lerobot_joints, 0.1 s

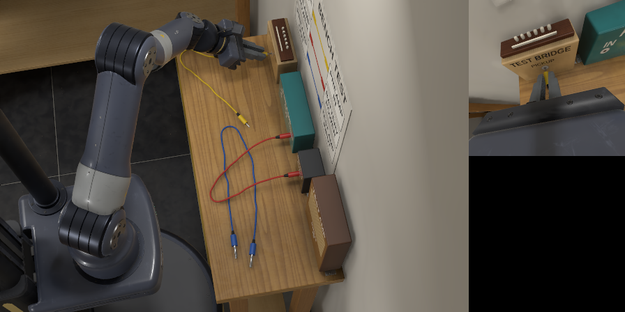R joints -57 51 81 -72 44 -68, 502 408 55, 77 -3 -64, -4 -100 0, 9. Torso joints 512. Camera 276 -509 1538, 7 40 -91, 98 -21 -2
{"j1.pos": -56.8, "j2.pos": 50.6, "j3.pos": 80.9, "j4.pos": -71.8, "j5.pos": 44.0, "j6.pos": -67.8, "grip.pos": 9, "t1.pos": 511.8}

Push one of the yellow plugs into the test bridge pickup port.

{"j1.pos": -56.2, "j2.pos": 51.1, "j3.pos": 80.1, "j4.pos": -71.9, "j5.pos": 43.9, "j6.pos": -68.3, "grip.pos": 0, "t1.pos": 511.8}
